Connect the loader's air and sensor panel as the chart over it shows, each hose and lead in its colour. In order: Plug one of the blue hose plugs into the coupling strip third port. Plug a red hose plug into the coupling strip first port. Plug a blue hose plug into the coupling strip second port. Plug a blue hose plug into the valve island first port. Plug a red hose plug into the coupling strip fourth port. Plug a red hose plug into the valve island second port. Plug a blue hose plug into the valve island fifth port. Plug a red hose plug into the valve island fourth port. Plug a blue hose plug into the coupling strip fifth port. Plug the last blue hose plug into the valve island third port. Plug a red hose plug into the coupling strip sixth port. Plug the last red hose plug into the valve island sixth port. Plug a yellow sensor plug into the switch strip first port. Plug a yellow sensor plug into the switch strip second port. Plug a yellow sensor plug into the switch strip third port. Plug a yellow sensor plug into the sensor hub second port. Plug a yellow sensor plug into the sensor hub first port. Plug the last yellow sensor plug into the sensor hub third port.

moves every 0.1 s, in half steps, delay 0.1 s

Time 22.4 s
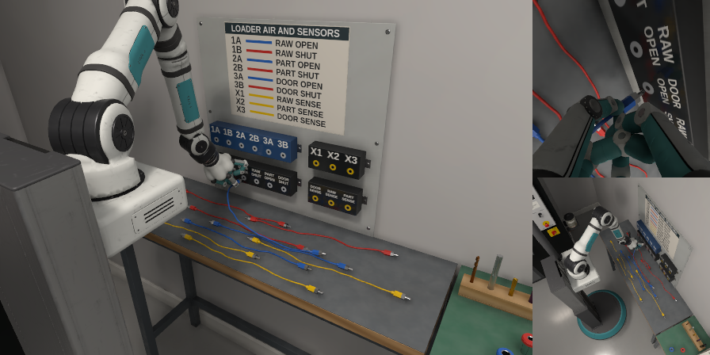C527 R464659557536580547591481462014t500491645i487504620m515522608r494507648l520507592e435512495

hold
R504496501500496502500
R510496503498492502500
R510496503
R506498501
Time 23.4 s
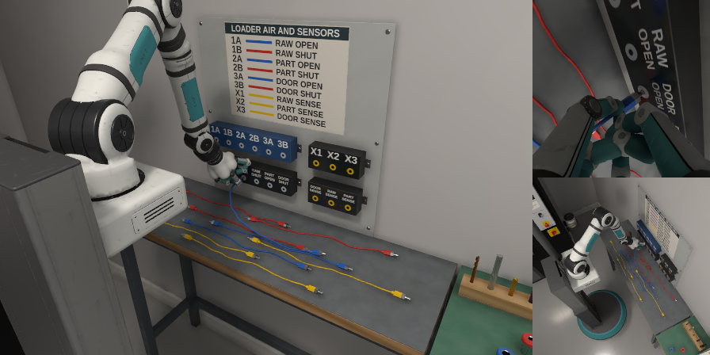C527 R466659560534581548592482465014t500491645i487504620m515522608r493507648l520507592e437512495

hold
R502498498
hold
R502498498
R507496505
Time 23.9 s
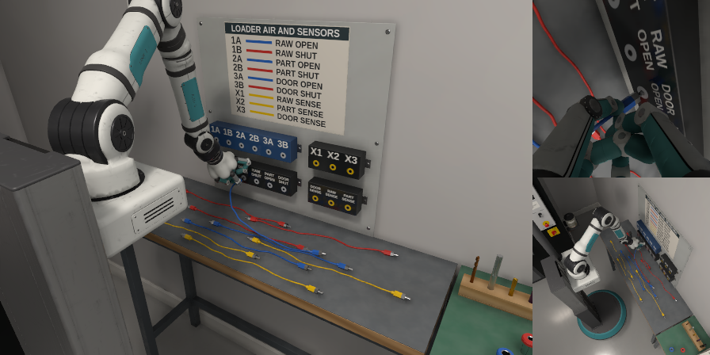C527 R466658560534581548592482465014t500491646i487504620m515522608r493507648l520507592e437512495

R512496514
R517496521502500500500
R517498521
R517496521t500505498
Rt500512495r507487492
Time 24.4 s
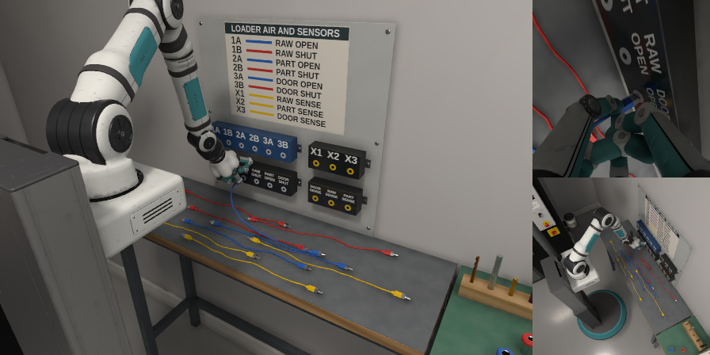C527 R467658562533582547592482466016t500490646i487504620m515522608r491505648l520507592e438513495

R515496518t500518490r506487491
Rt500524484r506486491
R511496510t500524484
R503498496t500524484
R503500496
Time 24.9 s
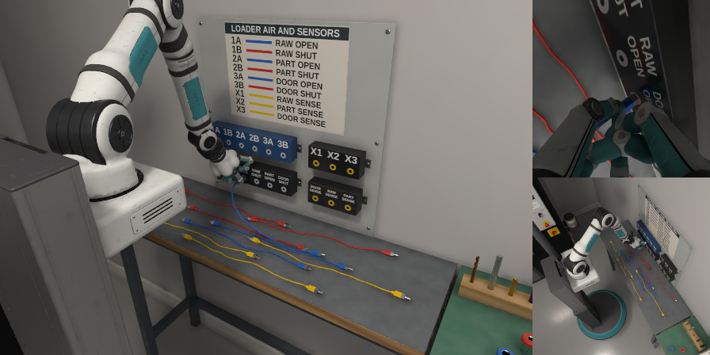C527 R467658562533581548592482466014t500494646i487504620m515522608r491508649l520507592e438513495

hold
R507498497
hold
Rt500490505r499501499
Rt500484504r499509501
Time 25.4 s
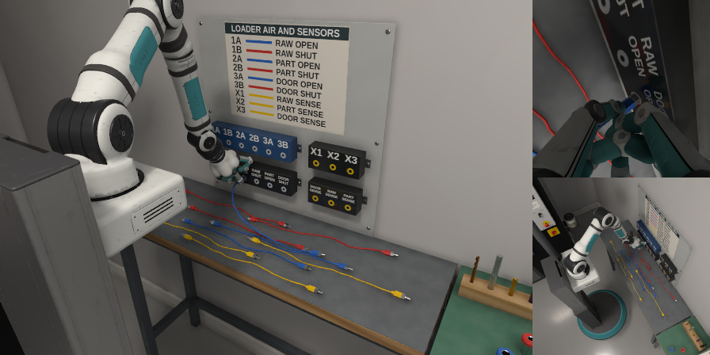C527 R467658562533581548592482466015t500494647i487504620m515522608r491509649l520507592e438513495

Rt500485503r500510501
Rt500485502r499508500
Rt500490500r500498497
Rt500502497r500495497
Rt500510495r501495498
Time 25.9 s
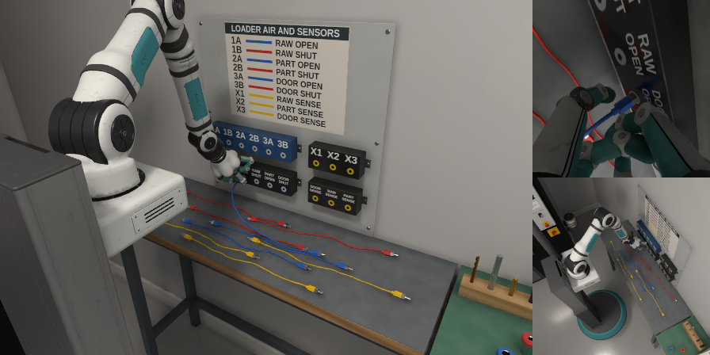C527 R468658562534581548592482465028t500477648i487504620m515522608r491514647l520507592e438513495

Rt500512495
hold
Rr500499500
hold
Rt500500501
Rt500499501
hold
R497490493
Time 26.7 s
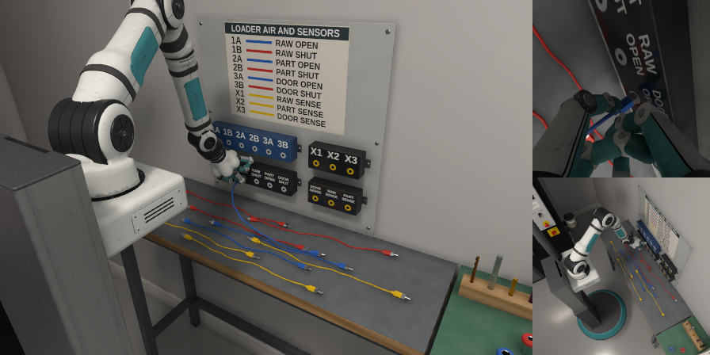C527 R468658562534581548592482465020t500486645i487504620m515522608r492511646l520507592e438513495

R494480489500498500500
R486472482500494498500
R481470477502486498500
R477474478504476499500
R474482482504470499500
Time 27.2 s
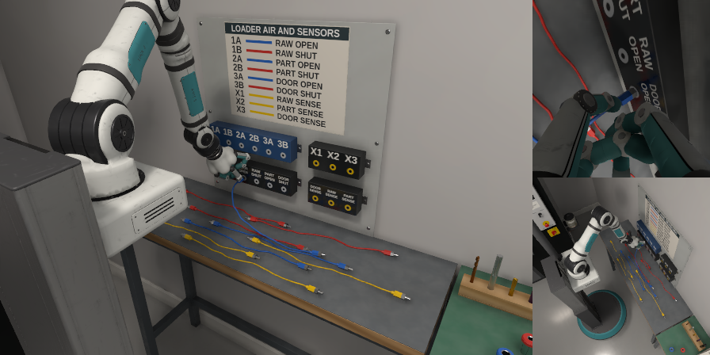C527 R464652559531580552594481473021t500486645i487504620m515522608r492511646l520507592e437506491

R472492484504466499500
R472498486504464499500
R471508488504462499500
R471516494506462501500
R472524498506462501500
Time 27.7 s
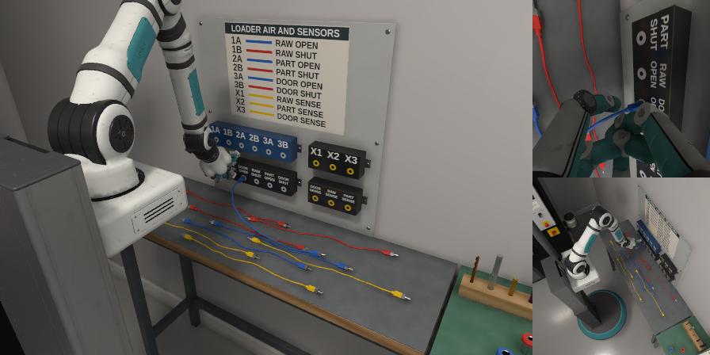C527 R455653556510577563598480508021t500486645i487504620m515522608r492511646l520507592e440506490

R474526500506462501500
R472530500504464501500
R472530500504464501500
R472528500506462501500
R474528500506462503500
